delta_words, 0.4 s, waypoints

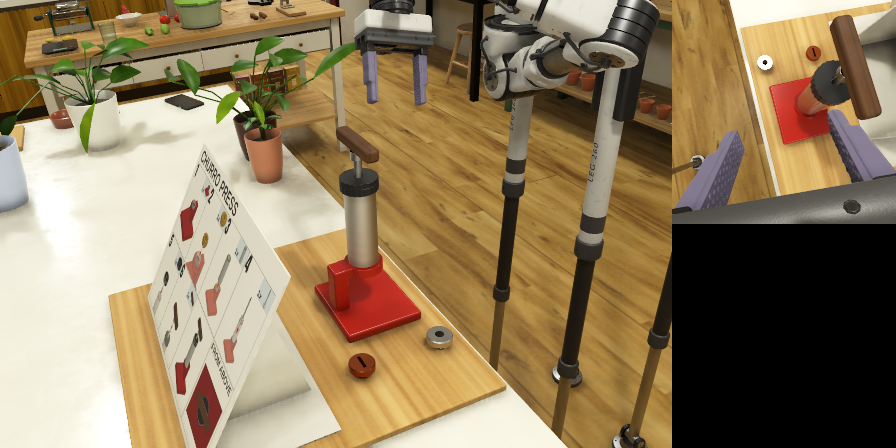R 71 304 880, -1 85 -53, -92 -22 -33, 70. Base. Camera 648, -4 51 86, 100 7 0

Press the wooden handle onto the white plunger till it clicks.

done
